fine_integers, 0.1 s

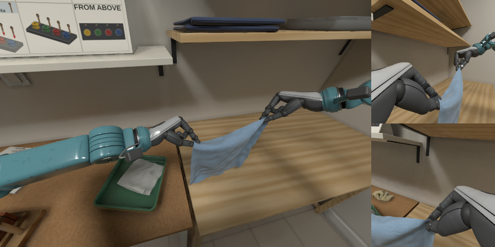R 449 -344 313, 6 60 -79, 99 8 14, 0, tips 12 44 124, 17 51 126, 6 45 63. L 421 -100 285, -22 -78 -59, -74 53 -42, 0, tips 12 -40 125, 17 -48 125, 6 -45 62. Base. Head -12 38. Camera 178 -18 552, 77 -16 -62, -21 -98 0
44857,-34380,31252,-17628,-20040,-7388,0,1183,4375,12403,1698,5137,12565,634,4486,6279,42083,-10037,28519,8822,-22316,9661,0,1204,-4002,12473,1736,-4787,12456,620,-4506,6246,0,0,0,-2092,6642

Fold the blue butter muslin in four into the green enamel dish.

44835,-34279,32975,-18096,-20820,-6890,0,1874,7320,10967,2273,2155,10891,635,4469,6251,42304,-10248,27306,9848,-21164,10060,21,1872,-7268,10932,2325,-1935,10772,620,-4483,6305,1,-18,0,-2118,6643
